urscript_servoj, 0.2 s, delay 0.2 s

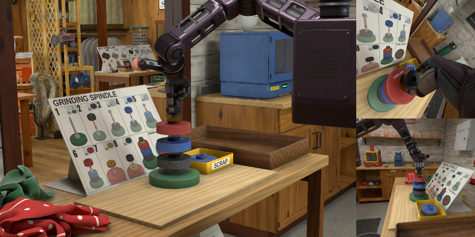R joints 121 12 -138 91 96 -79 136, 541 -130 1091, 0 1 -100, 34 -94 0, 22, tips 13 16 104, 13 63 105, 6 38 53, -9 36 47, -18 35 43. Torso joints 755. Base. Camera -282 1151 1325, 53 -83 -17, -85 -53 -2
servoj([2.1121, 0.2110, -2.4137, 1.5854, 1.6842, -1.3753, 2.3713])
rq_move(184)
set_thumb([0.013, 0.016, 0.104])
set_index([0.013, 0.063, 0.105])
set_middle([0.006, 0.038, 0.053])
set_ring([-0.009, 0.036, 0.047])
set_little([-0.018, 0.035, 0.043])
set_torso([0.755])
set_base([0.000, 0.000, 0.0000])

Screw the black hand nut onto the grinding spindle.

servoj([2.1067, 0.0793, -2.5304, 1.3969, 1.9628, -1.4246, 2.4747])
rq_move(169)
set_thumb([0.013, 0.011, 0.104])
set_index([0.013, 0.068, 0.105])
set_ring([-0.009, 0.036, 0.046])
set_base([0.000, 0.000, 0.0001])
